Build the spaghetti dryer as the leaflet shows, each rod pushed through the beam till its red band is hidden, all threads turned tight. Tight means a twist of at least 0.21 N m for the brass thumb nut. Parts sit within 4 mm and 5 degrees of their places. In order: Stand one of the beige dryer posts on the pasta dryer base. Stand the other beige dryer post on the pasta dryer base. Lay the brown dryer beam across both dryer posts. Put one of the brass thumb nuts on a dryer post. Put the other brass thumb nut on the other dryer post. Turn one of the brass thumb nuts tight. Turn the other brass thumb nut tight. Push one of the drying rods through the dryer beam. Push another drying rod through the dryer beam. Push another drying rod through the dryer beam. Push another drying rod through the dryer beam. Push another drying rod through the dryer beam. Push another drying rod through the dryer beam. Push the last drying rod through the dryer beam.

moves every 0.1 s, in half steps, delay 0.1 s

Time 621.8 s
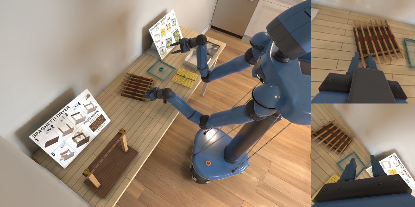C554 R535731542423557529477434571044e607771515 L489786479436566540551498586026e590776417

L503520512496466498500
L503524510496470500500
L503532506498478502500
L502534502500486502500
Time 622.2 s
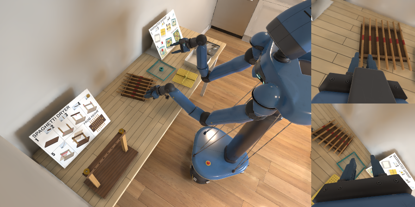C554 R535731542423557529477434571044e607771515 L489791481430567524532500595026e592776422

L502522500
hold
hold
L502520500
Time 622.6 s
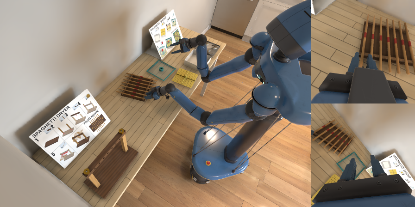C554 R535731542423557529477434571044e607771515 L490795481429567521528500596026e593776422

L502540500498500498500
L500542500
L500530500
L500518500
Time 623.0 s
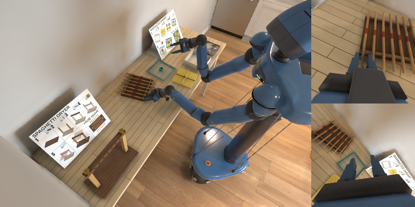C554 R535731542423557529477434571044e607771515 L490802481429567521528500596026e594777421

hold
hold
L502498500500500500474
L500498500
hold
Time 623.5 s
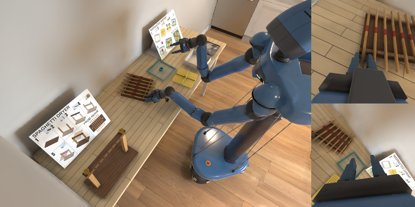C554 R535731542423557529477434571044e607771515 L490804481429567521528500596026e594777421

hold
hold
hold
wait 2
L502486500
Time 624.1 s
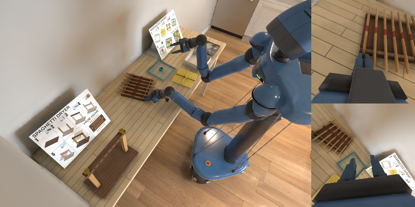C554 R535731542423557529477434571044e607771515 L490804481429567521528500596008e594777421

L500470498
L492460483504498498500
L482452464507494493500
L479442446511494489500
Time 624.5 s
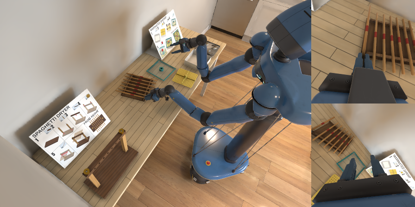C554 R535731542423557529477434571044e607771515 L488795477430569521526497596008e592776420

L478432434511494487500
L479426428511496489500
L481424426511498491500
L485426425509500493500
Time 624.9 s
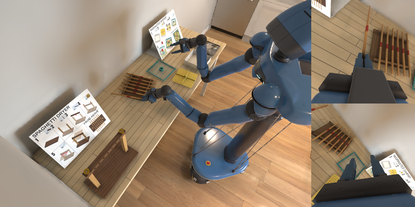C554 R535731542423557529477434571044e607771515 L483778459436572526523485596008e585774415

L489426423508502495500
L492428420506504497500
L494432418504504500500
L498434416504504502500
